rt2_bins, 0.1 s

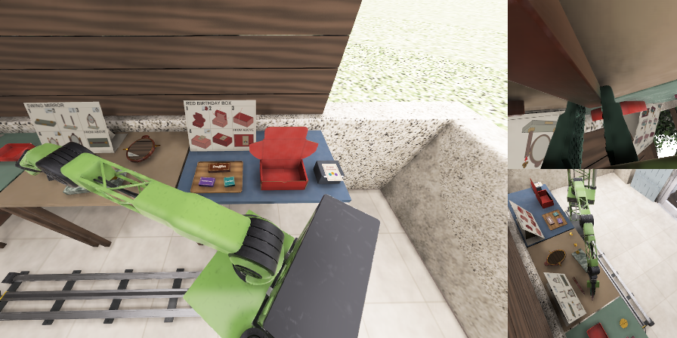R 1336 275 12, 76 6 -65, -8 100 0, 18. Base. Camera -16 131 758, 36 -54 -76, -83 -56 0

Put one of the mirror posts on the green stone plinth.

0 127 128 139 133 129 125 255 128 128 128
